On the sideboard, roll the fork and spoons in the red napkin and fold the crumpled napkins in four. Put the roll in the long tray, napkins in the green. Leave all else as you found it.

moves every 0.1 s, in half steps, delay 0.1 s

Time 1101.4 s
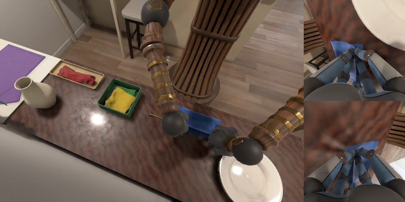C561 R538678318520591536588467535000t500491683i513501681m501509683r487499684e510581392 L587677299511591540538533414002t500511682i511499684m501489684r489502684e653579338

R499498504502500500500
hold
R503498505500500500500
hold
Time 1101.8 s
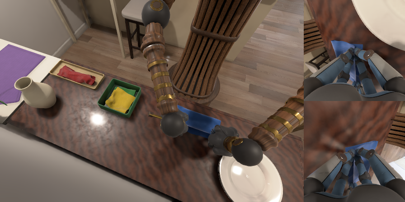C561 R538678318520591537588466534000t500491683i513501681m501509683r487499684e511581392 L587677299511591541538534414002t500511682i511499684m501489684r489501684e652579338

Rt500513492i484499491m499482491r520501489 Lt500487492i480501490m499520490r520498490
R498496502t500503495i494499494m499494495r508501493 Lt500496495i491501494m499508494r509498494
Rt500492496i505499497m499508497r493502497 L500496502t500508498i506501496m499493496r494498496
Rt500489497i508499498m499512497r488502497 Lt500508497i512500497m499490496r488498497
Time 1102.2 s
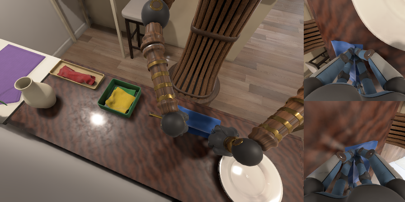C561 R538678319520591537588466535000t500490682i513501680m501509683r487498684e510581392 L587677299511591541538534414003t500512682i512500684m501490684r489502684e652579338

Rt500486499i509499500m499520500r489502497 Lt500510498i517500498m499483498r483498498
Rt500493500i506500501m500511498r494501498 Lt500506499i508500498m500489498r490499497
Rt500499500m500504499r499500499 Lt500502500i501500498m500496499r498500498
Rm500498499 Lm500502499
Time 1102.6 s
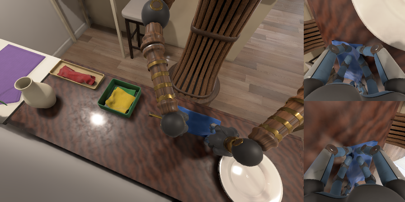C561 R538677319520591537588466535028t500476679i522500679m500524680r477500679e510581392 L587677299511591541538534414026t500522678i525500680m500476679r476500680e652579338

Ri499500499m500498499r502500499 Lt500498499i495500498m500504499r504500499
Rt500504498i494500497m500494497r506500497 Lt500495498i491500496m500508497r508500497
R500498502t500507497i490500495m500490495r510500495 L500498502t500493496i488500494m500511494r512500494
Rt500505498i492500497m500492497r508500497 Lt500494497m500509495
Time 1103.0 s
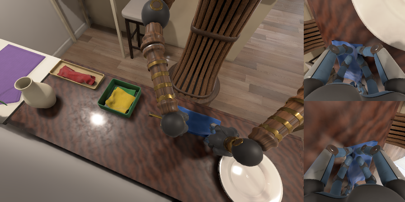C561 R538677318520591537588466535020t500480678i519500677m500520677r481500677e510581392 L587677299511591541538534414018t500519677i517500677m500482677r482500677e652579338

R500498502t500502499m500496499r504500499 L500498502t500504502i507500503m500495503r494500503
R500498500498500500500i500500501m500500501r500500501 L500498500498500500500i510500505m500491506
R500498498496500501500t500499501i502500502m500502501r498500501 L500498498496500501500t500506503m500491505r491500505
R497496495495500503500t500498501i503500502m500503501r497500501 L499496494495500503500m500497502r497500502
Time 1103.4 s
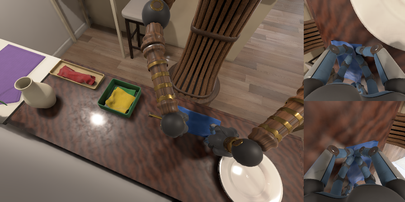C561 R538678318520591536588467535011t500484676i514500675m500515676r486500676e511581392 L586677298511591540538533414022t500521678i520500678m500480679r480500678e652579338

R494496491493500504500i503500502m500503502r497500502e509490494 L496494491493500504500m500499500
R495496489491500504500t500495502i507500503m500506503r494500503e505492497 L493494489491500504500
R495494489490500502500i506500502e503496497 L493494489491500504500
R494494491490500502500t500497501r496500501e500496498 L495494489489500505500
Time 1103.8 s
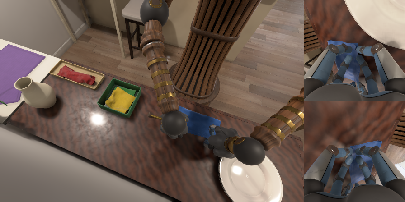C561 R537677315518593531588471537020t500480678i519500678m500519678r481500678e509579392 L585677295508593535537529412025t500522679i522500679m500478679r478500679e654578338

R494490491491500504500e498494500 L496490491491500504500
R496484493491500504500e496494501 L498484492491500504500
R499482496490500502500 L499482496492500502500
R500480500492502502500 L500482500494500501500
